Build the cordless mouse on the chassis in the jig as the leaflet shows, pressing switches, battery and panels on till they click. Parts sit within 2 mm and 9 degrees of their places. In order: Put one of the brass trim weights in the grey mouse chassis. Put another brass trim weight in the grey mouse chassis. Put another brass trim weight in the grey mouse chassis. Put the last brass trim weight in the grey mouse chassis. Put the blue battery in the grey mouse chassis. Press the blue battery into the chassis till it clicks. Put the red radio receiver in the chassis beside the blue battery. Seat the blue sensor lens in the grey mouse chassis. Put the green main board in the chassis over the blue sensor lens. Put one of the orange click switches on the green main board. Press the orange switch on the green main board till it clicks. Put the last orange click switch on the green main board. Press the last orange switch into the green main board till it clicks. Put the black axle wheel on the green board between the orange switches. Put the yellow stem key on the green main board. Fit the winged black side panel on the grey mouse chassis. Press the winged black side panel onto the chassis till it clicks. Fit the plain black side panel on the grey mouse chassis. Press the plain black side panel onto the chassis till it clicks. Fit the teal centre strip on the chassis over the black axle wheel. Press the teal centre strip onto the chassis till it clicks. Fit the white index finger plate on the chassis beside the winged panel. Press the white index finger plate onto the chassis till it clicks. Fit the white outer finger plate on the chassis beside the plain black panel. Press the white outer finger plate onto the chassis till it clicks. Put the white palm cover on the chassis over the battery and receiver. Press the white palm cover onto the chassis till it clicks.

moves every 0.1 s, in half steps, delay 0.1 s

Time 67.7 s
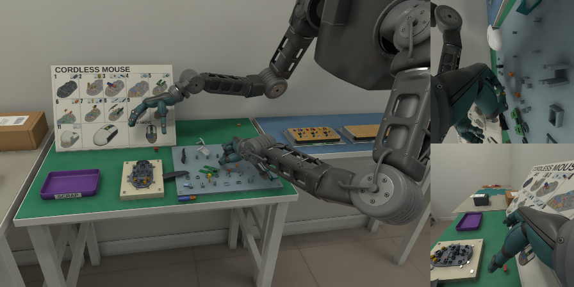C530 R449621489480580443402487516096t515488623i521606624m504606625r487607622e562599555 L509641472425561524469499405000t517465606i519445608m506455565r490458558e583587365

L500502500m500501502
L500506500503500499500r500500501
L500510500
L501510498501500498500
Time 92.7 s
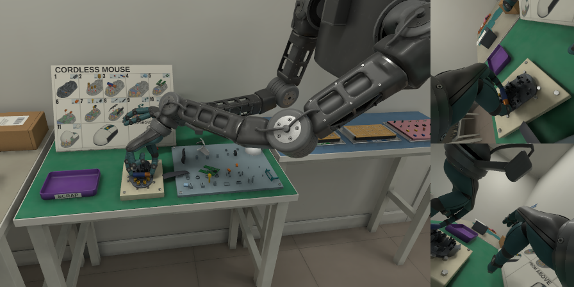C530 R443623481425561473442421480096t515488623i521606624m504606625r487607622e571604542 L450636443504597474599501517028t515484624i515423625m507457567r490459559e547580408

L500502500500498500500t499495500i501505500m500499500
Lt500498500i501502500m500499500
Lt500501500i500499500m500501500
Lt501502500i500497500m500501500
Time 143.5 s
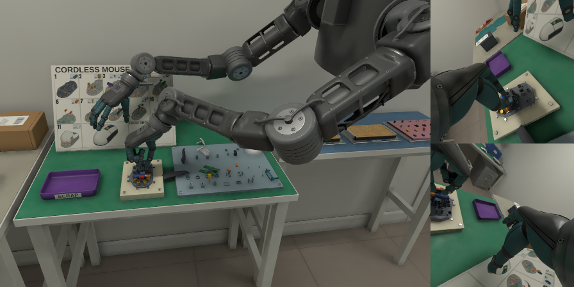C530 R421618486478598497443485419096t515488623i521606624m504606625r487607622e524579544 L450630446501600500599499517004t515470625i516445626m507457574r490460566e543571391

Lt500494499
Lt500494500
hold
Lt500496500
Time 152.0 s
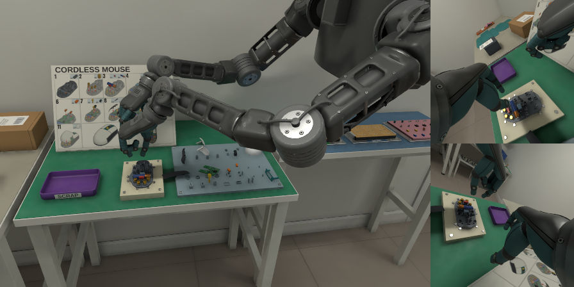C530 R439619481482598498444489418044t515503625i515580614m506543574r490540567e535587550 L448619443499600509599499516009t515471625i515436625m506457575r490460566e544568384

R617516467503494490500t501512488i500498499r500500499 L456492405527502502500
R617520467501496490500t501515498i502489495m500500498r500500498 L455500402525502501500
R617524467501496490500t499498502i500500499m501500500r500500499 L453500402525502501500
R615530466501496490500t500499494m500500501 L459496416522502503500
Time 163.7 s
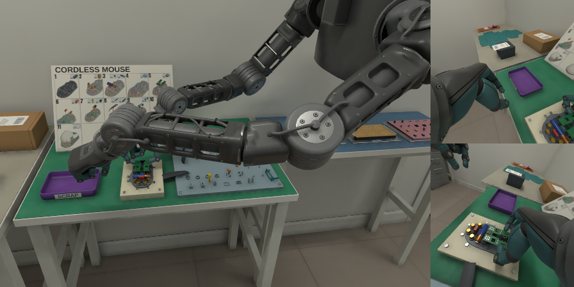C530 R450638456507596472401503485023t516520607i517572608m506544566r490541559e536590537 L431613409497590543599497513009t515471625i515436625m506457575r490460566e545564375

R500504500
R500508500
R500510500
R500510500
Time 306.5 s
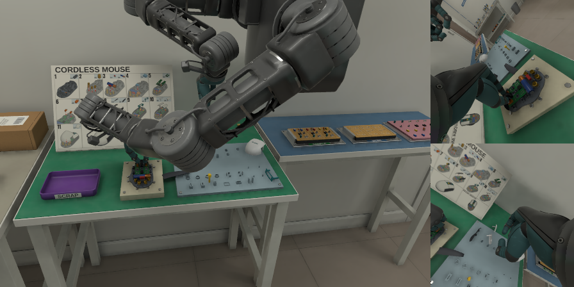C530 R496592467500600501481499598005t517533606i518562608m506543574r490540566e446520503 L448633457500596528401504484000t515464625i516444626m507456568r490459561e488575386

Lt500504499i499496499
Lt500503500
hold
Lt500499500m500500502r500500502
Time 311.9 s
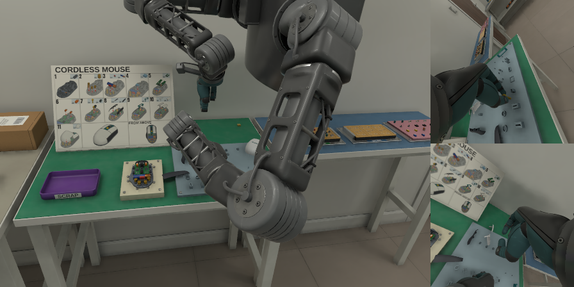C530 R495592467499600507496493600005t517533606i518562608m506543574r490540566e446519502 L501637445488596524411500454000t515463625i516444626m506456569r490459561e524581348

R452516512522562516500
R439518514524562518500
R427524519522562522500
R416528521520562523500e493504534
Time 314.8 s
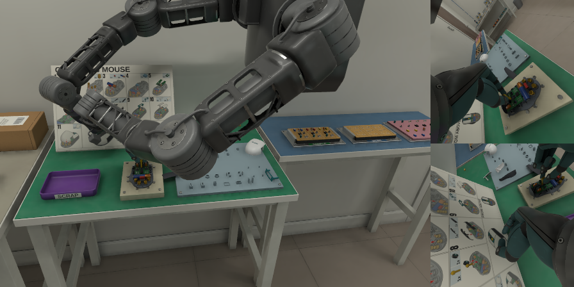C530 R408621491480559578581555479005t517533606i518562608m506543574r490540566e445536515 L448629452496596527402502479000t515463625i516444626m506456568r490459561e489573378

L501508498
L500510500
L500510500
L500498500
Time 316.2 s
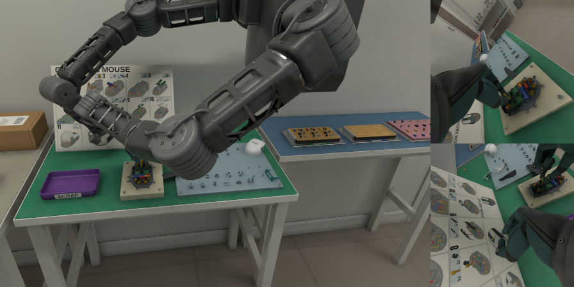C530 R408621491480559578581555479005t517533606i518562608m506543574r490540566e445536515 L448630452496596527402502479000t516463624i516444626m506456568r490459561e489573378

L499500502503500497500
hold
hold
hold
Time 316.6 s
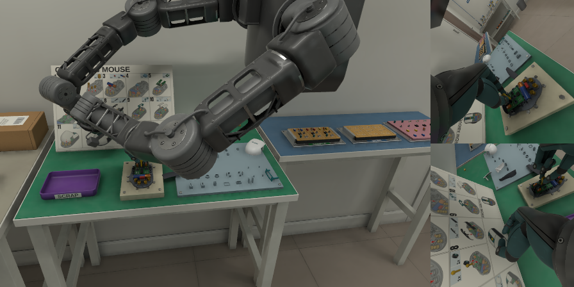C530 R408621491480559578581555479005t517533606i518562608m506543574r490540566e445536515 L448630452499595530403506478000t516463624i516444626m506456568r490459561e489574379

L500500500498500499500
L500502500494498498500
L499504502493498496500
L499506502
L499506502
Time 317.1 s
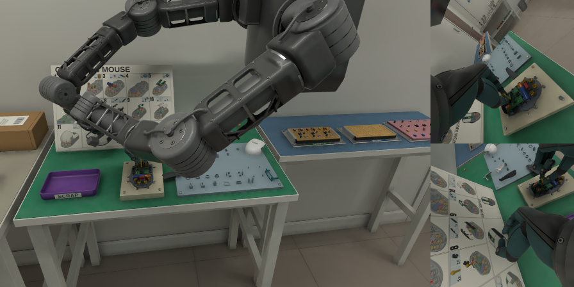C530 R408621491480559578581555479005t517533606i518562608m506543574r490540566e445536515 L448630452500596528403506477000t516463624i516444626m506456568r490459561e488573380

L501510498
L500510500
L500510500
L500510500
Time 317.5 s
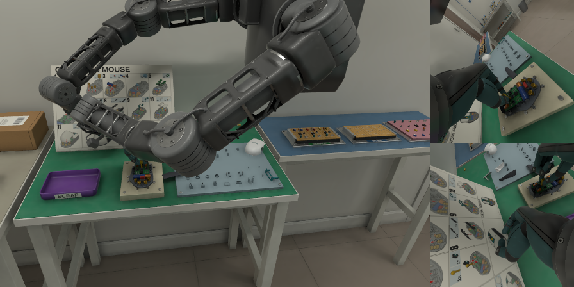C530 R408621491480559578581555479005t517533606i518562608m506543574r490540566e445536515 L448632452501596527403507477000t516463624i516444626m506456568r490459561e488574381

L500510500
L500508500
Lt499496499
L500502500
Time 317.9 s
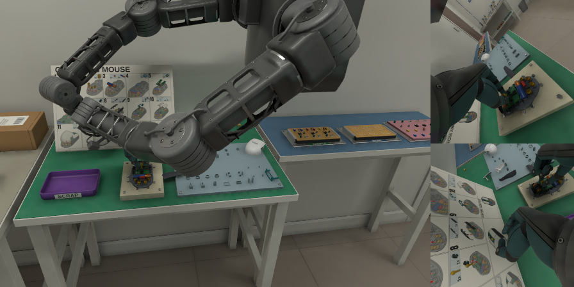C530 R408621491480559578581555479005t517533606i518562608m506543574r490540566e445536515 L448634452501596527403507477000t516463624i516444626m506456568r490459561e488574382

hold
hold
Lt500498499i500503499
Lt501500500i500499500
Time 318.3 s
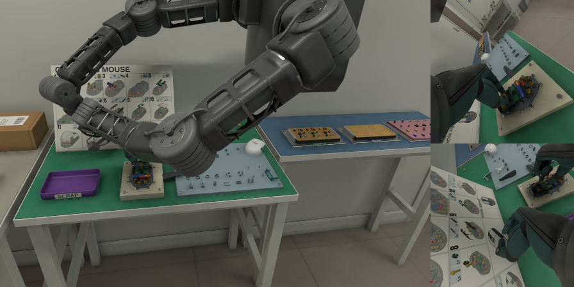C530 R408621491480559578581555479005t517533606i518562608m506543574r490540566e445536515 L448634452501596527403507477000t515463624i516444626m506456568r490459561e488574382

Lt500502500i500498500
Lt500502500i500497500
hold
Li500498500
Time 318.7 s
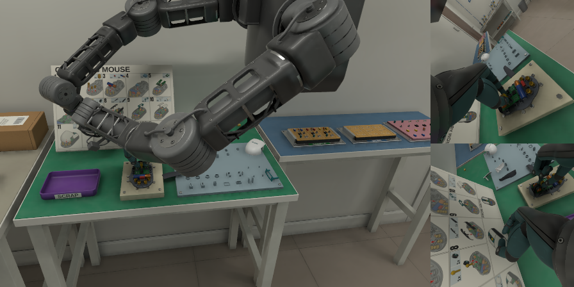C530 R408621491480559578581555479005t517533606i518562608m506543574r490540566e445536515 L448634452501596527403507477001t516465624i516442626m506456568r490459561e488574382

L500496500m500500502r500501503
L498488499m500501503r500501504
L498478499i499500500m500501504r500501504
L498466499m500501503r500500503
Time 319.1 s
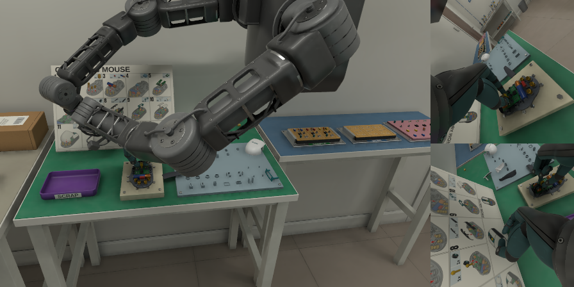C530 R408621491480559578581555479005t517533606i518562608m506543574r490540566e445536515 L448633452501596527403507477002t516466624i516441626m506456570r490460563e488574381

L498470499m500500502
L498482499m500499502
hold
hold
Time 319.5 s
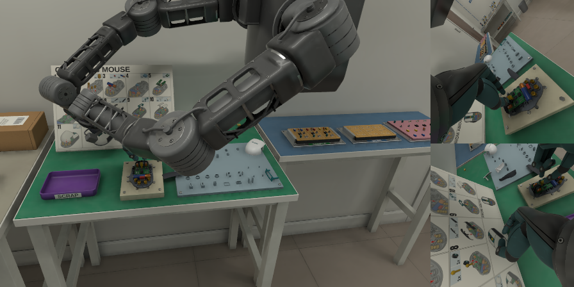C530 R408621491480559578581555479005t517533606i518562608m506543574r490540566e445536515 L448628452501596527403507477002t516466624i516441626m506457573r490460566e488573380

hold
hold
hold
hold
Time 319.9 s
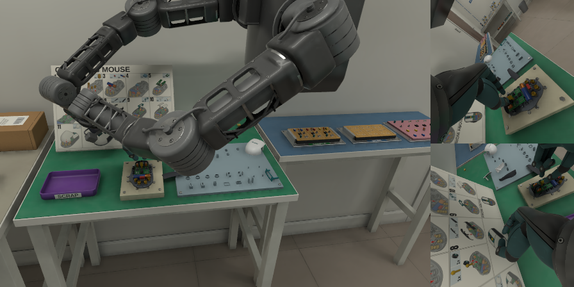C530 R408621491480559578581555479005t517533606i518562608m506543574r490540566e445536515 L448627452501596527403507477002t516466624i516441626m506456574r490460566e488573380

L533496523493500510500i500499500
L567492547484502518500
L603490573476504528500
L618494586473504533500e500508519
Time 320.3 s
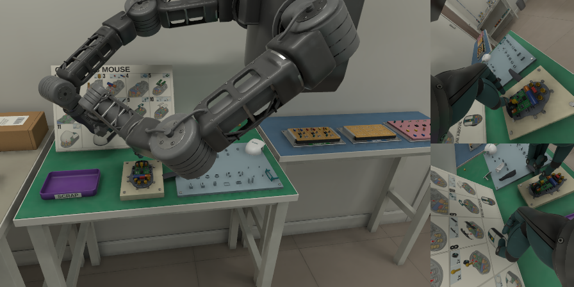C530 R408621491480559578581555479005t517533606i518562608m506543574r490540566e445536515 L451627455497597524403502477002t516466624i516441626m506456574r490460566e489574379

L625504594470504536500
L616518590467504538500
L581536570474504529500
L541544542483502520500
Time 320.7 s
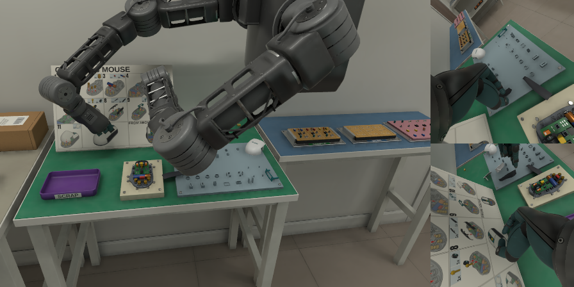C530 R408621491480559578581555479005t517533606i518562608m506543574r490540566e445536515 L476628473472596501405472483003t516466624i516440626m506456574r490460566e488576388

L510534514491500510500
hold
L500502500
hold
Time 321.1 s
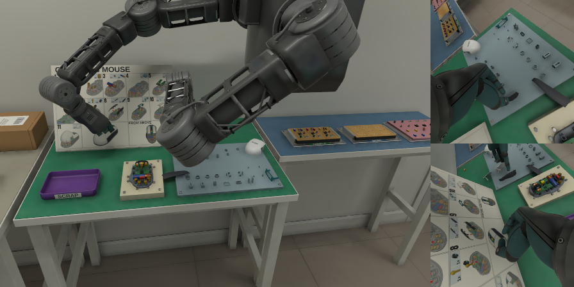C530 R408621491480559578581555479005t517533606i518562608m506543574r490540566e445536515 L481634478463592493408462487003t516466624i516440626m506456574r490460566e488577396

hold
L499510496500502506500
L499522491499502510500
L494528492499502510500
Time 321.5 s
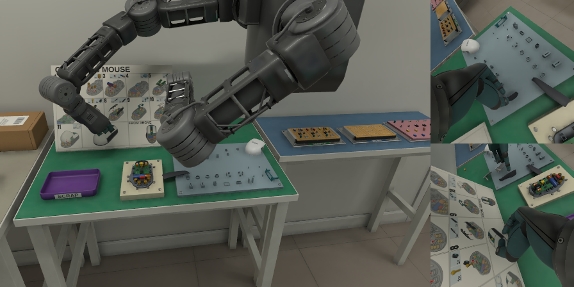C530 R408621491480559578581555479005t517533606i518562608m506543574r490540566e445536515 L481635478460592493409460488003t516466624i516440626m506456574r490460566e488577395

L491526495
L492516499
hold
hold
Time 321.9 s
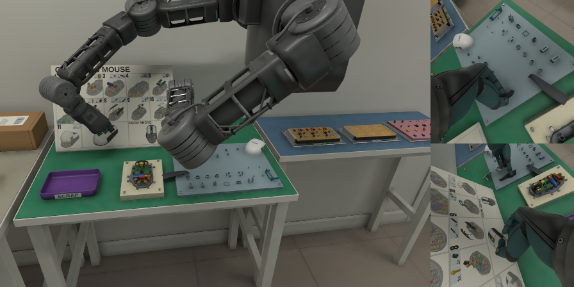C530 R408621491480559578581555479005t517533606i518562608m506543574r490540566e445536515 L480639477457590493411457488003t516466624i516440626m506456574r490460566e489578395

hold
L500500500
Lt500496500i501506500
hold
Lt500496500i501506500
Lt499496500i500506499
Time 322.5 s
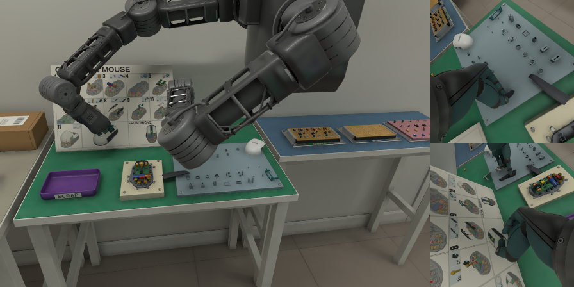C530 R408621491480559578581555479005t517533606i518562608m506543574r490540566e445536515 L480639477457590493411457488000t516463624i516445626m506456574r490460566e489578395

Lt499496500
Lt499500500i500502500
Lt501496498i501505498m500500498r500500499
Lm500500497r500500497
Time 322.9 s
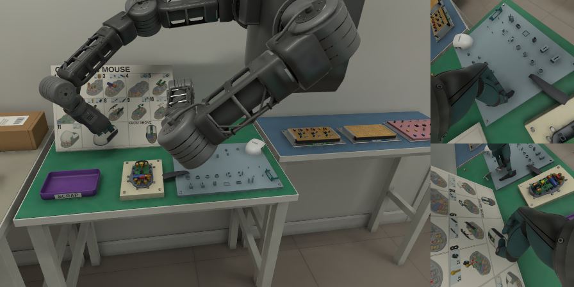C530 R408621491480559578581555479005t517533606i518562608m506543574r490540566e445536515 L480639477457590493411457488000t515462625i516447626m506456574r490460566e489578395

Lt501494498i501506498m500500497
Lm500500497r500500497
L504492499m500500497r500499498
L510480501t500495499r500499498
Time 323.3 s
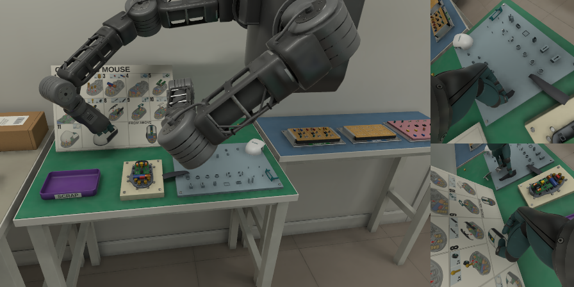C530 R408621491480559578581555479005t517533606i518562608m506543574r490540566e445536515 L480639477457590493411457488000t515461624i516448626m506456571r490460563e489578395

L499458489
L475434465500498500500
L444428440
L419444426
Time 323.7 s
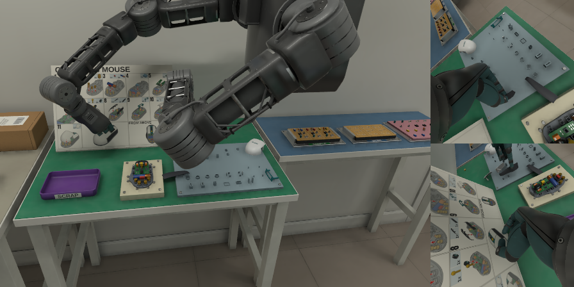C530 R409621492480559578581555479005t517533606i518562608m506543574r490540566e445536515 L478629473457590493411457488000t515461624i516448626m506456569r490459561e487576391

L403466421498498499500
L398482419
L397500421500498500500
L399520422
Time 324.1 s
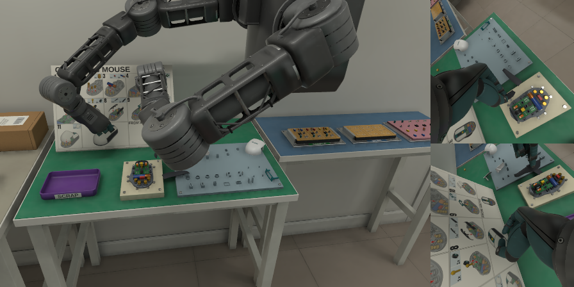C530 R408621491480559578581555479005t517533606i518562608m506543574r490540566e445536515 L461623459458590493411457487000t515461624i516448626m506456569r490459561e485568380

L418536436500498500500
L446548460
L474544481
L493526496
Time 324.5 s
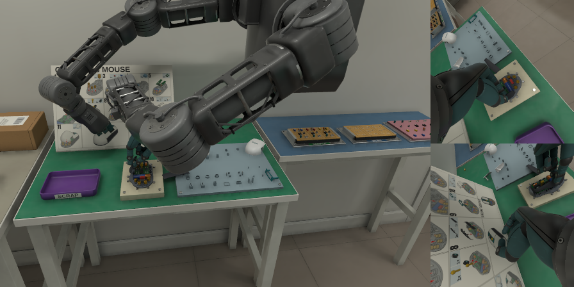C530 R408621491480559578581555479005t517533606i518562608m506543574r490540566e445536515 L444630446458590492411457486000t515461624i516448626m506456569r490459561e485566374

hold
hold
hold
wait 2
L499500497504496499500
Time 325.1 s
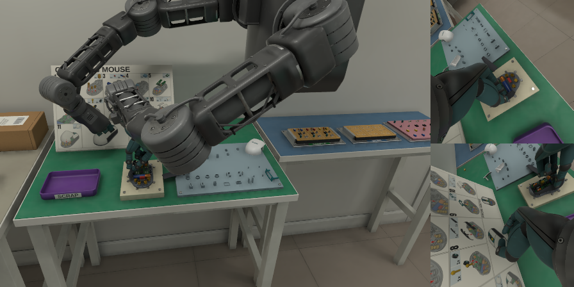C530 R408621491480559578581555479005t517533606i518562608m506543574r490540566e445536515 L444632445457590492411457486000t515461624i516448626m506456569r490459561e485567375

L499502497510492495500
L499504497511490493500
hold
L499502502503498499500
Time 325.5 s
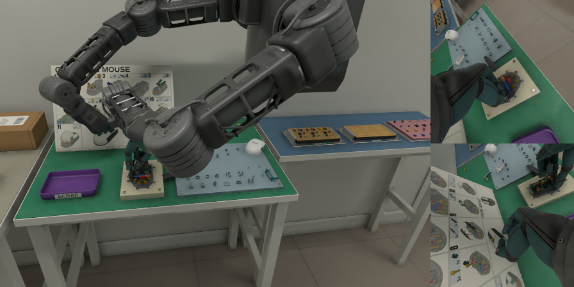C530 R408621491480559578581555479005t517533606i518562608m506543574r490540566e445536515 L443633445461592495411460479000t515461624i516448626m506456569r490459561e487568373

L500506500
L501508498
L500510500
L500508500
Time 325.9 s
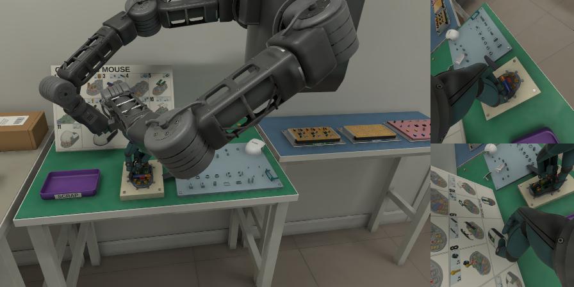C530 R408621491480559578581555479005t517533606i518562608m506543574r490540566e445536515 L443634445461592496411461479000t515461624i516448626m506456569r490459561e487569373

L500508500
L500506500
L500504500t502495499
hold
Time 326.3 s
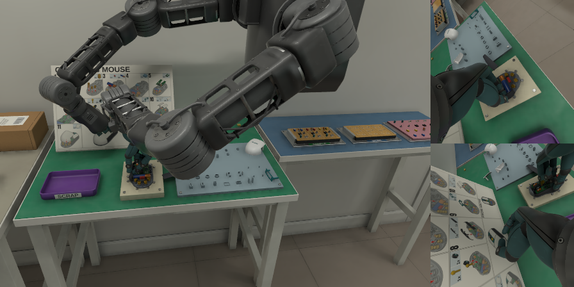C530 R408621491480559578581555479005t517533606i518562608m506543574r490540566e445536515 L443635445461592496411461479000t515461624i516448626m506456569r490459561e487569374

hold
Li501504499
Lt500498499i500502499
Lt500501500i500499500
L500502500t500503500i500497500
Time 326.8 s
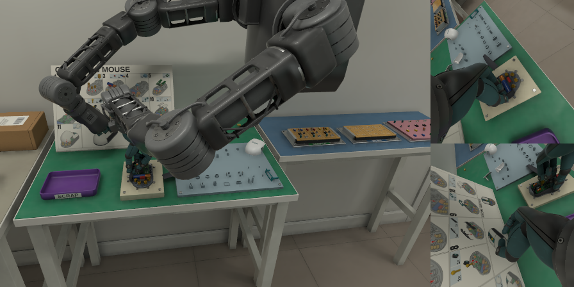C530 R408621491480559578581555479005t517533606i518562608m506543574r490540566e445536515 L443635445461592496411461479000t515461625i517447626m506456569r490459561e487569374

Lt500503500
hold
Li499497500
L502496501
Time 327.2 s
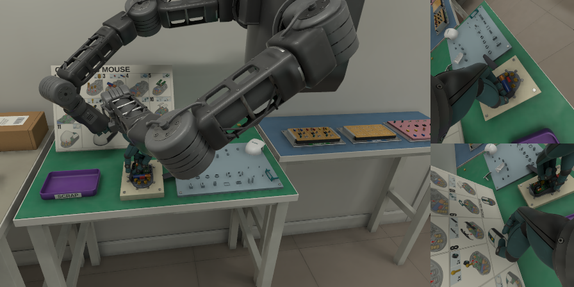C530 R408621491480559578581555479005t517533606i518562608m506543574r490540566e445536515 L443635445461592496411461479000t515464625i517446625m506456569r490459561e487569374

L506488502t500499500i499496501
L510478503
L512470502m500500501r500500501
L510474501m500500502r500501503
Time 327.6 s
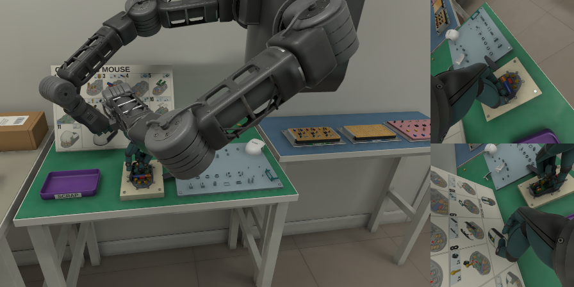C530 R408621491480559578581555479005t517533606i518562608m506543574r490540566e445536515 L444634445461592496411461479000t515464625i516444626m506456569r490459561e487569373

Lr500501504
Lm500500502
Lm500500502r500500502
Li500501500m500500502
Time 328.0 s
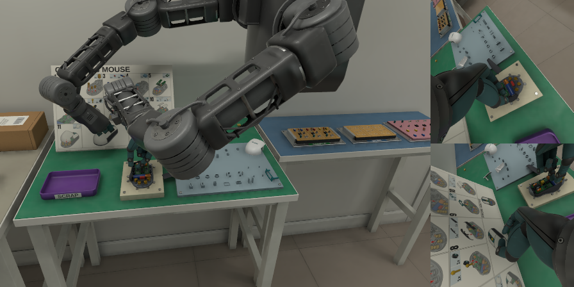C530 R408621491480559578581555479005t517533606i518562608m506543574r490540566e445536515 L446630446461592496411461479000t515464625i516442626m506456571r490460565e487568372

L497500503499504497500t500494500i501507499m500500503r500500501
L491502510495518488500
L484504518491532482500t500494500
L483510520490536480500t500495498i501506498
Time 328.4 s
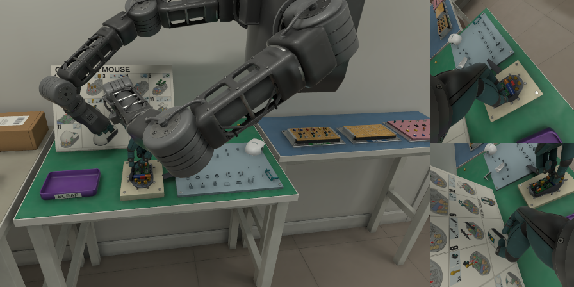C530 R409621491480559578581555479005t517533606i518562608m506543574r490540566e445536515 L445630446463593496408463483000t515460625i516447626m506456574r490460566e486567375

L486512517492528485500t500495498i501506498m500500497r500500498
L493510508495516490500r500500497
Lm500500497
L500500500m500500497r500500497
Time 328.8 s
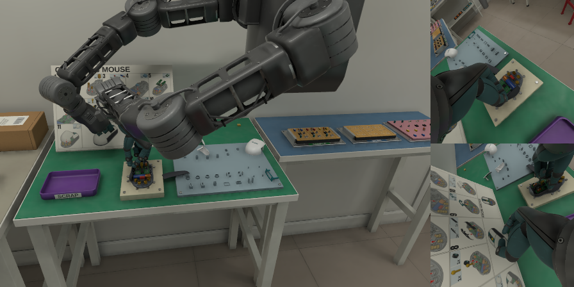C530 R408621491480559578581555479005t517533606i518562608m506543574r490540566e445536515 L443632450473596498404473504000t515459625i517448625m506456572r490460564e481566385

Lm500500497r500499498
Lr500499498
L500502500
L500506500
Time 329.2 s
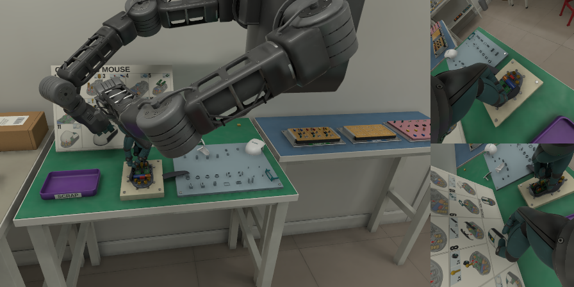C530 R408621491480559578581555479005t517533606i518562608m506543574r490540566e445536515 L443632450474596497404474504000t515459625i517448625m506456569r490459561e481565386

L500508500
L500510500
L500510500i501504499
L500512500i501505498
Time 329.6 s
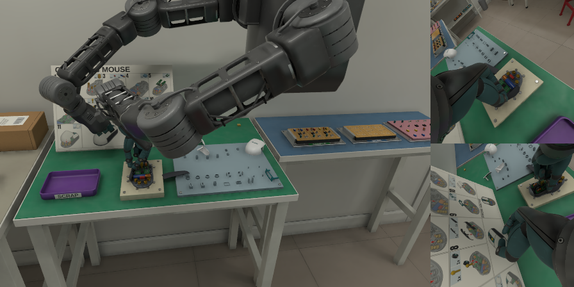C530 R408621491480559578581555479005t517533606i518562608m506543574r490540566e445536515 L443634450474596497404474504000t515459625i517448625m506456568r490459561e481566386

L500514500t501493497i501506498
L500518500t501492498i501507498m500500501r500500501
L501520498t500492497i501506498
L501524498
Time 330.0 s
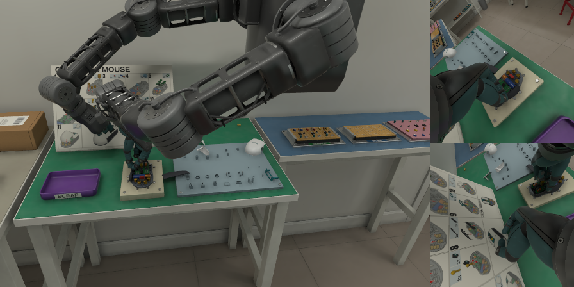C530 R408621491480559578581555479005t517533606i518562608m506543574r490540566e445536515 L443635450473596498404473504000t516459624i517450625m506456569r490459561e482566386

L499528496
L500500500500500500500
L499498497
hold
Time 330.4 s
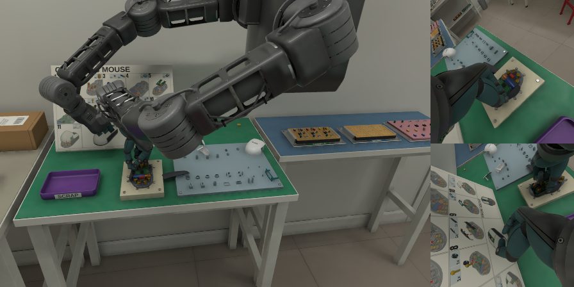C530 R408621491480559578581555479005t517533606i518562608m506543574r490540566e445536515 L443635450473596498404473504000t516461624i517451625m506456569r490459562e482566386

Lt501490497i501505498
hold
Lt501489497
hold
hold
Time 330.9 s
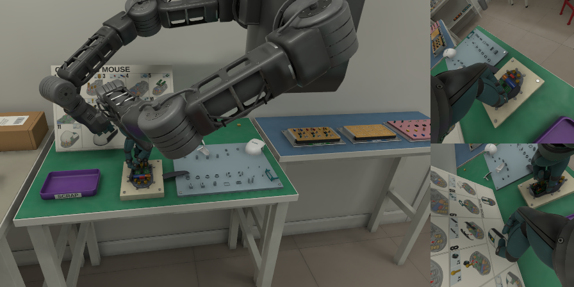C530 R409621491480559578581555479005t517533606i518562608m506543574r490540566e445536515 L443635450473596498404474504000t515462625i518452624m506456569r490459562e482566386

L501492496t501489497i500505498m500500501r500501501
L504480495t501495498i500498500m500500502r500501502
L509458497t500502499i498491501m500500504r500501503
L515444499t501505499i498485502m500500504r500500503
L515448500i498487502e493478481
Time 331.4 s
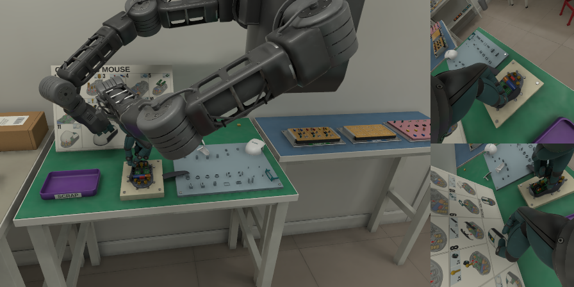C530 R408621491480559578581555479005t517533606i518562608m506543574r490540566e445536515 L444631450473596498404473504000t515462625i517451625m506456571r490460564e481566384

L511464499i499492500e492478487
Lr500500501e494486494
hold
L500500500
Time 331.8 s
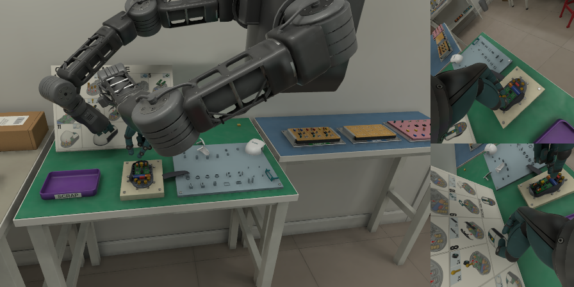C530 R408621491480559578581555479005t517533606i518562608m506543574r490540566e445536515 L446623450473596498404473504002t515467624i516442627m506456574r490459566e480562381

hold
L500500500i500499500
Lt500501501i500497501
Lt499511502i499486502
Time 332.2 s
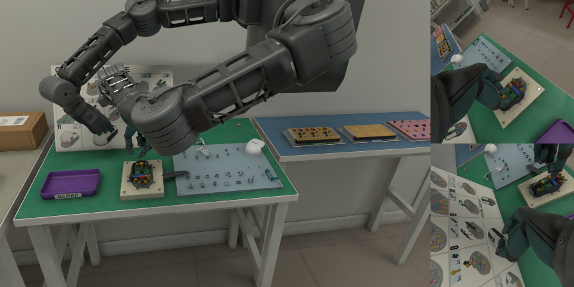C530 R408621491480559578581555479005t517533606i518562608m506543574r490540566e445536515 L446622450473596498404473504003t515467624i516440626m506456574r490460566e480562381

Lt499526503i498470502
Lt500538499i500461498
Lt501535497i501467496
Lt501523496i501482496
